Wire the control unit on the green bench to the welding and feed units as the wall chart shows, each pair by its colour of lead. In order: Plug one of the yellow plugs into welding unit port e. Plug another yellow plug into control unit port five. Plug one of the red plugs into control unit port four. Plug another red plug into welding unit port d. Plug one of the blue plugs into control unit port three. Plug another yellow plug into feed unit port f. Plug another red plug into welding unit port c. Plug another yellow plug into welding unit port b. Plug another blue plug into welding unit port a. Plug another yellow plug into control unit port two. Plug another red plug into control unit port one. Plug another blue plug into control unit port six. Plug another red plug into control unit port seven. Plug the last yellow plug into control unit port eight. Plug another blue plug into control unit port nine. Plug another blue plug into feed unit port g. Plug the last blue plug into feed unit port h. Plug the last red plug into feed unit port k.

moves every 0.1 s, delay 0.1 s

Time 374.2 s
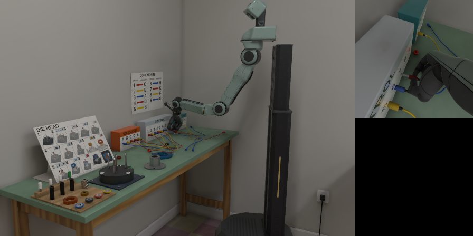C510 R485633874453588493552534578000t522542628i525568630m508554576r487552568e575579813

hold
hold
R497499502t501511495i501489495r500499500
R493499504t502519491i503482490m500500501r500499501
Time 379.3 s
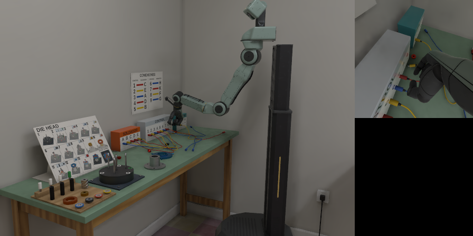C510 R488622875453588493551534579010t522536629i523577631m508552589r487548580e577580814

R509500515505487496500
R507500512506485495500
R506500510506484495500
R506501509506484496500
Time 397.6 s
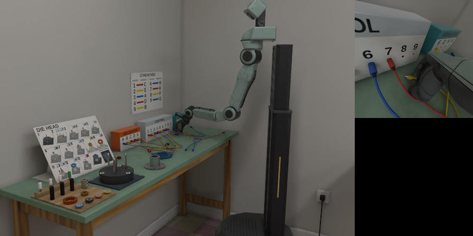C510 R496643883466594494484500599000t522540629i525566630m508553579r487549571e595587808

R517486491500501500500m500501497r500501497
R517483492498506499500
R512484494495510499500
R506487496493513499500t502510496r500502499
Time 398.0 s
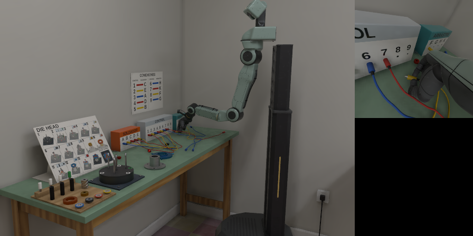C510 R502637880466594494493503600001t521540629i525566631m508554576r487550568e599589805

R503491498493515498500
R502492498493516498500
R501492497492516499500
R501492497492515500500
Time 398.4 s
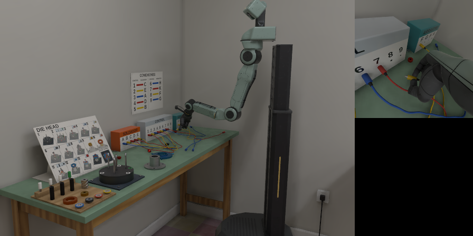C510 R504633879466594492516515598001t521540629i525566631m508554576r487552567e594587807

R501492498493515501500
R501493497493515501500
R500493497493515501500
R499493496493515501500
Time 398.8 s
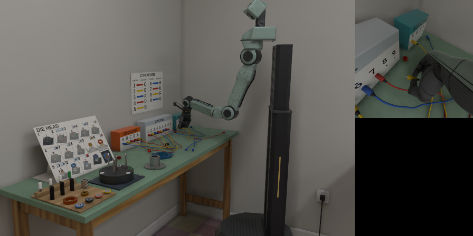C510 R504630877461592491538525589001t521540629i525566631m508554576r487552567e590586809

R499493495493515501500
R494496496494512502500
R489502498496509502500
R488507502498505500500
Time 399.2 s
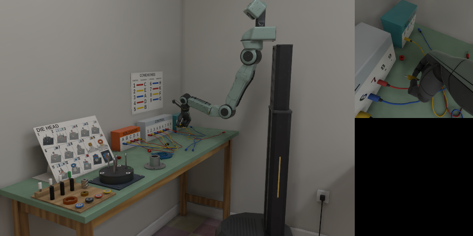C510 R501628876457590491553534578001t521540629i525566631m508554576r487552567e585584811

R489511505
R494508504
hold
hold
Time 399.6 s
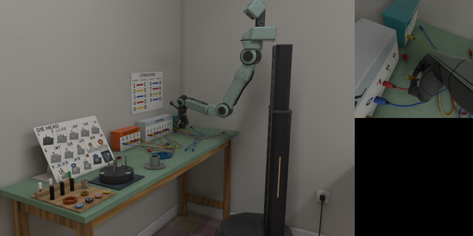C510 R498631877457590491554534577001t521540629i525566631m508554576r487552567e582582813

hold
hold
hold
R491503505500502500500
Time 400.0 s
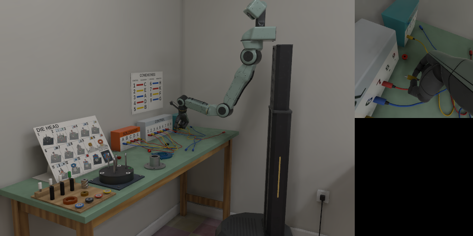C510 R498631877457590491554534577001t521540629i525566631m508554576r487552567e582582813

R483505511500504500500
R480503512500504500500
R481501511500503500500
R486500508
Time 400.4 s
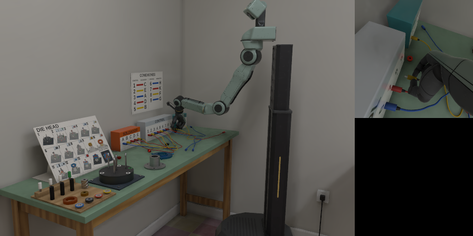C510 R490633882457590493559534574001t522540629i525566631m508554576r487552567e574577817

R491499505
R494499503
R495500502
hold
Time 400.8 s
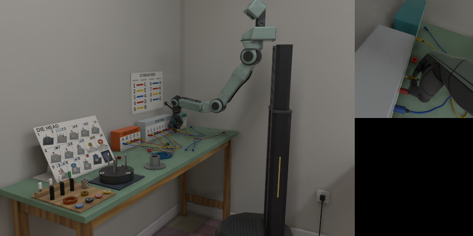C510 R487633884457590493559534574001t522540629i525566631m508554576r487552567e571575819

hold
hold
Rt503516492i503485491m500500501r500499501
Rt504524486i505478485
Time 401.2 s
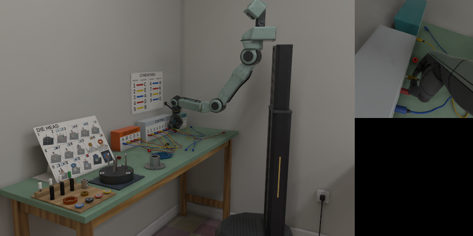C510 R487633884457590493559534574000t522540629i525566631m508554576r487552567e571575819

R498500501t504526484i505476483
R496500503t504527484m500500499
hold
Rr500501499
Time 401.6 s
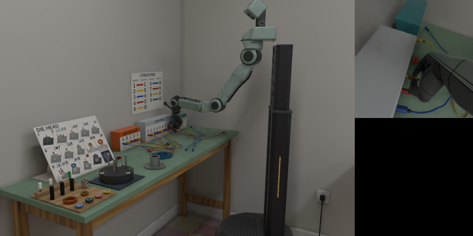C510 R486633884457590493559534574000t521541629i525566631m508554576r487551568e570574820

Ri505475482
hold
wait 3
R495499502
R493499503
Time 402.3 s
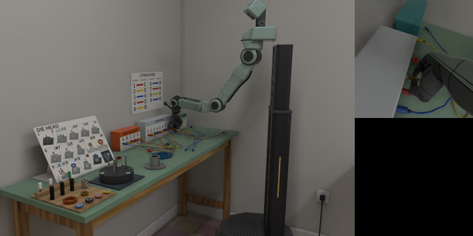C510 R486633884457590493559534574000t521541629i525566631m508554576r487552567e570574820

R491498504
R489498505
R488498506
R487498506
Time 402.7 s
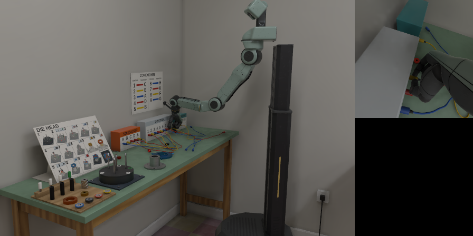C510 R485633885457590493559534573000t518542628i525566631m508554576r487552567e568572821

hold
hold
R491497504
R490497504
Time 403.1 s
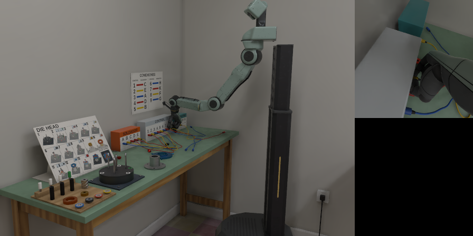C510 R484633886457590493559534573000t517542628i525566631m508554576r487552567e567572821

R490496503
R490495503
hold
hold
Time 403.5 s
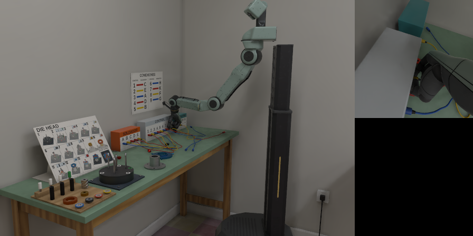C510 R484633886457590493559534573000t517543628i525567631m508554576r487552567e567572821

R494498502
R499500501
R501501500
R502500499
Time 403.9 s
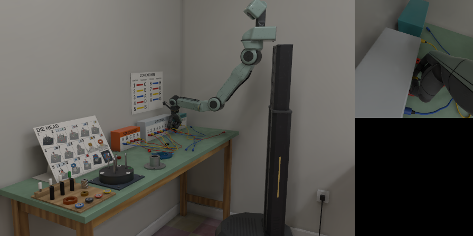C510 R484633885456590493559534573000t518542628i525566631m508554576r487552567e568573821

R502500499
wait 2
R500500500
R499500501t505520489i504480487
Rt502507497i501493497
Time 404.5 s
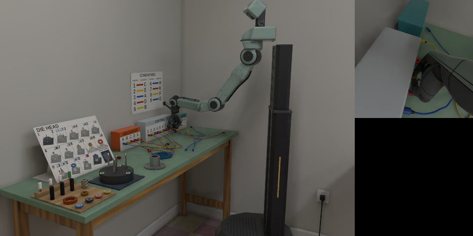C510 R484633885457590493559534574000t519542628i525566631m508554576r487552567e568573821

Rt500499500i501500500
R499500500i500501500
Rt501500500
R499501500t501500500i500501500
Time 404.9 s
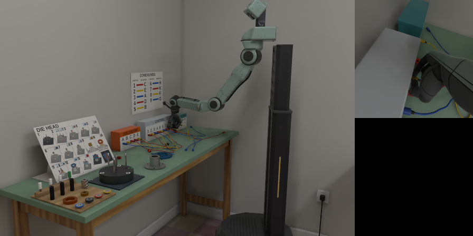C510 R484633886457590493559534574002t518540629i525568632m508554576r487552567e568573821

Rt501497500i500502500
Rt502493500i499508499m500499504r500498503
Rt503492501i498510499m500499507r500497507
Rt503497500i499506499m500500507r500497508
R501498499t502501500m499500507r500498507
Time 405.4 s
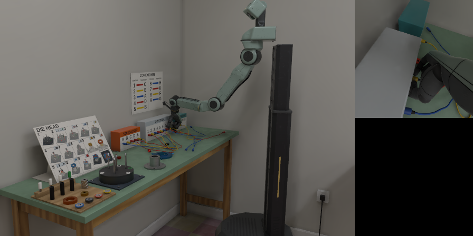C510 R484633886457590493559534574013t521533629i524577631m508553581r487549572e568573821

R507489496t501504499i500499500m499500506r500499505
R514479492m500499505r500500504
R517476490m500500502
R518479490m500500502
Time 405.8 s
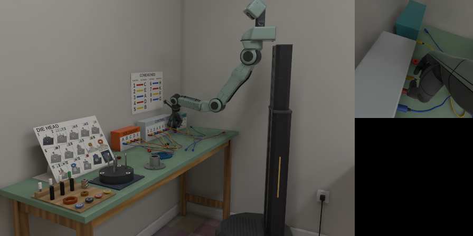C510 R488627883457590493559534574009t522536628i524577631m508552588r487548579e573576818

R511488494
R503497498
hold
hold
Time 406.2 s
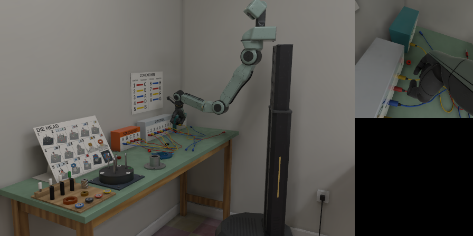C510 R492622881457590493559534574008t522537628i524577631m508552590r487548579e575578817

hold
hold
hold
R502500487500498500500t500497501i500502500
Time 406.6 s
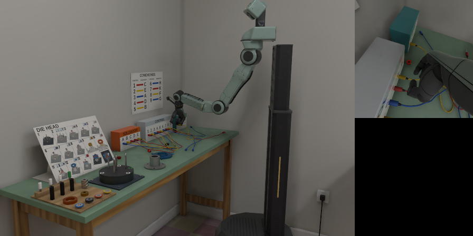C510 R492622881457590493559534574008t522537628i524577631m508552590r487548579e575578817

R505500473501496500500
R506500466502490499500t500497500
R506500465502484499500
R506500468502482499500
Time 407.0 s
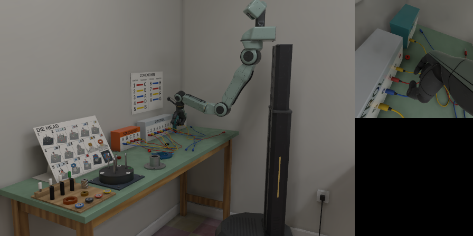C510 R494622869459590490550532581012t522534629i524579631m508553590r487548579e582583809

R505501471502481499500
R505501473502481499500
R504501474502482500500
R504500475502482500500
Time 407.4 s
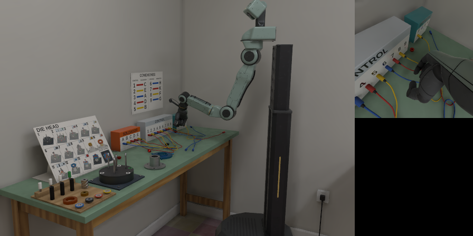C510 R497623856464592482525528593013t522534628i524579631m508553590r487548579e590587803

R504500476502482500500
R504500476502481501500
R504500477502481501500
R504500478502482501500
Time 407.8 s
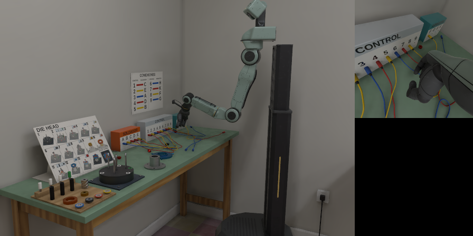C510 R499623845470592476498524597013t522534628i524579631m508553590r487548580e598589799

R503500478502482501500
R503501478502482501500
R503500479502482501500
R504500479502482501500
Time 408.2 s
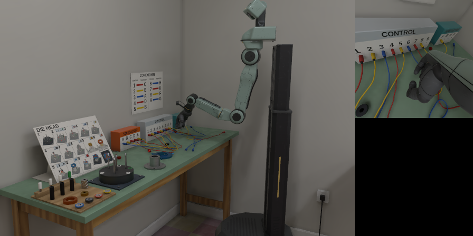C510 R500623835476593472471520594013t522534628i524579631m508553590r487548580e605591796

R504500479502481502500
R503501479501481502500
R503501478501482502500
R503500478501482502500
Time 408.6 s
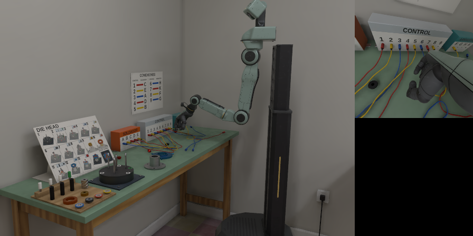C510 R502623825482593469445517582013t522534628i524579631m508553590r487548580e611592794

R504500478501482502500
R504500479501482502500
R503500479501482502500
R503500478501481503500
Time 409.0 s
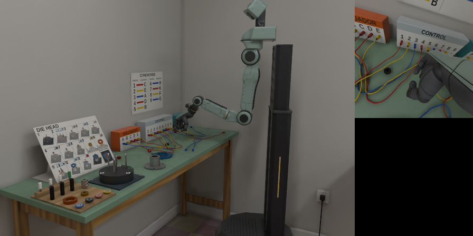C510 R504623816489594468424513564013t522534628i524579631m508553590r487548580e615592792

R504500478501481503500
R504500477500482502500
R504501477500482502500
R504501476500482503500
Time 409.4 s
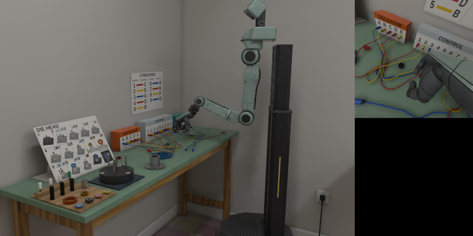C510 R506623805494594467409509540013t522534628i524579631m508553590r487548580e617592792

R504501475500482503500
R504501474500482502500
R504501474499482502500
R504502472499481503500
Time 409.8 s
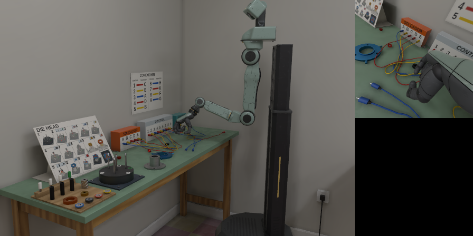C510 R508624794500594467401505513013t522534628i524579631m508553590r487548580e618592791

R505503470499481503500
R505505468499482502500
R505508468499484502500
R504513476499489501500
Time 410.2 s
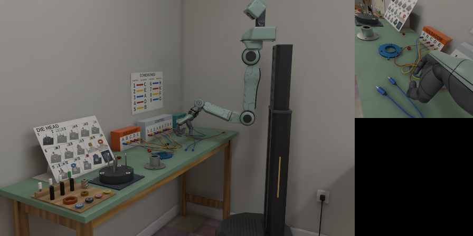C510 R510626780506594467401501484013t522534628i524579631m508553590r487548579e618592791

R503517486499495500500
R502512494
R501505498
R500501500
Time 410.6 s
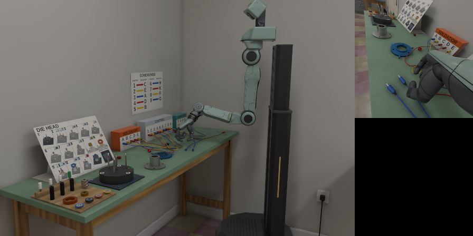C510 R512631775508594467403500477013t522534628i524579631m508553590r487548580e619592791

hold
hold
hold
R499499499
R498499498
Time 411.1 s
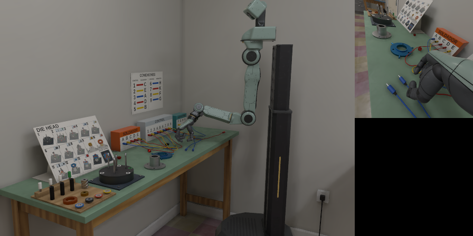C510 R511631775508594467403500477013t522534628i524579631m508553590r487548580e619592791

R499500499500499500500
hold
hold
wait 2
R502507491
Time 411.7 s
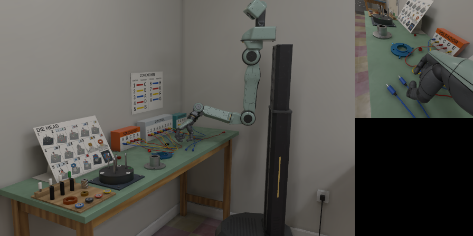C510 R511631774508594467403500477013t522534628i524579631m508553590r487548580e619592791

R504515483
R505521483
R504522487
R502520493
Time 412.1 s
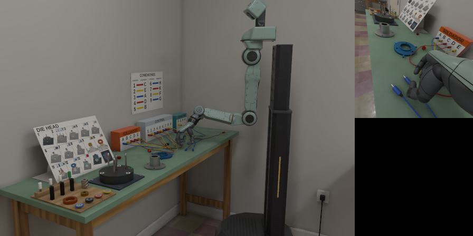C510 R513638768509594467403501476013t522534628i524579631m508553590r487548580e622592791

R500515498
R500508500
R500502500
hold
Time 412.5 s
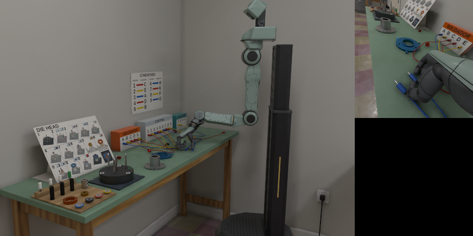C510 R513643767508594467403500477013t522534628i524579631m508553590r487548580e622592791

Rt500501500i500498500
R500500500t500505500i500495500
Ri500495500
Ri500495500
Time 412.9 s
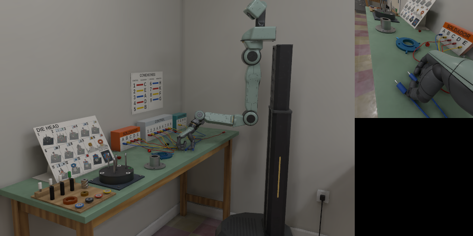C510 R513643767508594467403500477009t522536629i524576631m508552590r487548580e622592791

Rt500502500i501495500
Ri501495500
Rt500497500i500499499
Rt500501499i500497498m500500499r500500499
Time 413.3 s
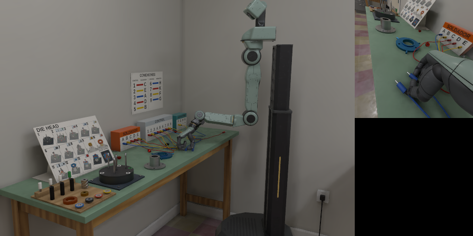C510 R513643767508594467403500477004t522538629i524571631m508552590r487548580e622592791

Rt501505498i501495497m500500496r500500496
Rt501509496i502492496
Rt501507497i501493497m500500496r500500496
Rt501507498i501493498m500500496r500500497
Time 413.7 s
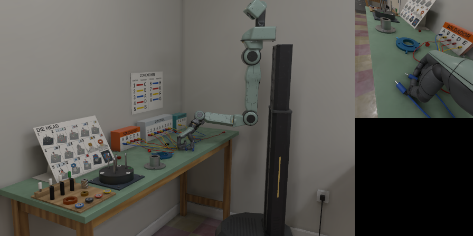C510 R513644767508594467403500477000t522541627i525568629m508553586r487548576e622592791

Rm500500496r500500497
Rt501507498i501492497m500500496r500501497
Rt501508497i501492496m500500496r500501497
R500498500m500500496r500501497
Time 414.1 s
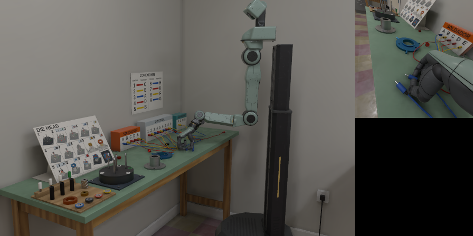C510 R513643767508594467403500477000t522541628i525567630m508553581r487549572e622592791

R500487501
R500474503500501500500m500501497r500501497
R505462509500505500500
R510455514500510499500
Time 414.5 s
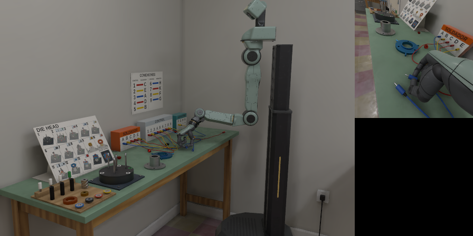C510 R513635768507594467402500478000t522541628i525567630m508553577r487550568e623592790

R514454516500514497500r500501499
R516455518500517497500
R515459521500518497500
R515464524500518496500
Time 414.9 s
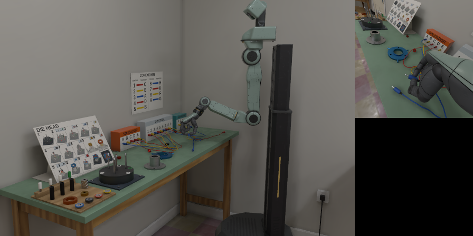C510 R519615776502594466400503501000t522541628i525567630m508554576r487551567e629592790

R514471529500518496500
R514476533499517495500
R513481535498516494500
R512486537497516493500
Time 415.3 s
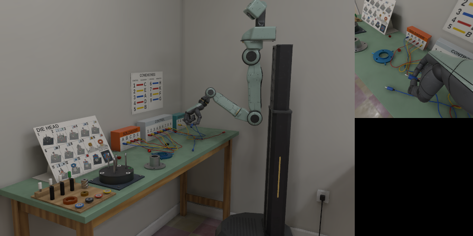C510 R525603789498593464404509527000t522541628i525567630m508554576r487551567e628592789

R511490538496516492500
R510492539496517492500
R509495538497517493500
R509496537498517495500
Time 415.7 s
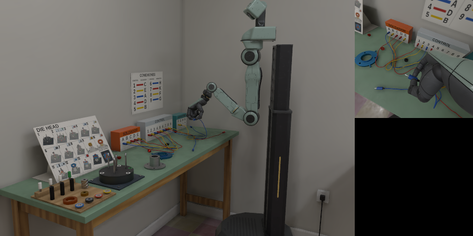C510 R530598805498591459416520549000t522541628i525567630m508554576r487551567e622592790

R510497536499518497500
R509498535500518498500
R508499534501518498500
R507500533502518498500
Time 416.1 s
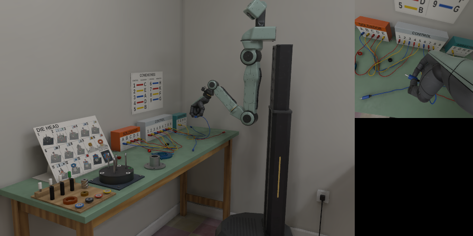C510 R534597821490590458432525569000t522541628i525567630m508554576r487551567e621592790

R505501532503518499500
R503502531503518499500
R501503530503518499500
R499505530502518500500
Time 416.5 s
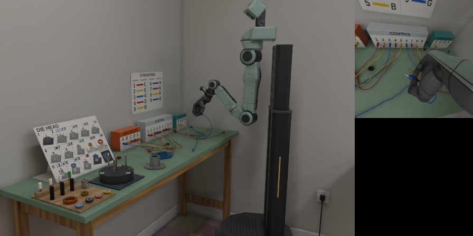C510 R536597835481592465454523586000t522541628i525567630m508554576r487551567e619592791

R497507531501519499500
R494508532500518498500
R491511532498518498500
R488513532498518499500
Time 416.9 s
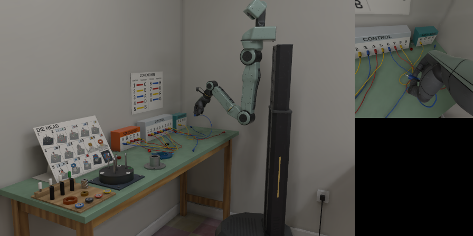C510 R533600849473592471480524595000t522541628i525567630m508554576r487551567e614592796

R485515531498518499500t502508498i502491495
R483517530498518499500
R480519528498518500500
R477521527498518500500
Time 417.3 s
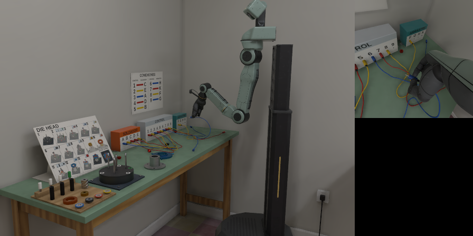C510 R526607863467591475507529596000t522541628i525567631m508554576r487551567e605590802

R474523528498518500500
R472524528499518501500
R472525528499517501500
R472526526499515501500
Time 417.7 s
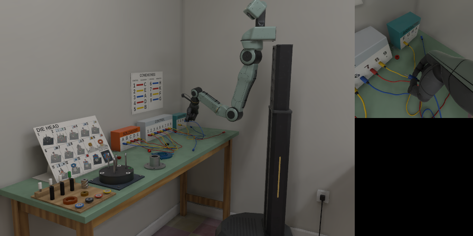C510 R514618875460590481532532589000t522541629i525567631m508554576r487551567e594587810

R475524522499511501500
R479522518499507500500
R484519513500504500500
R488515507
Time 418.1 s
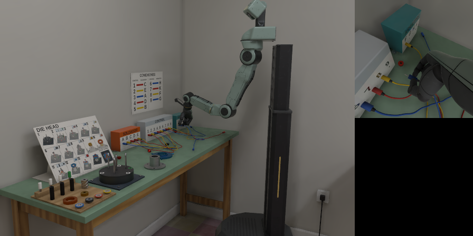C510 R504628885458589485545535582000t522541629i525567631m508554576r487551567e586583816

R494508503
hold
R500500500
hold
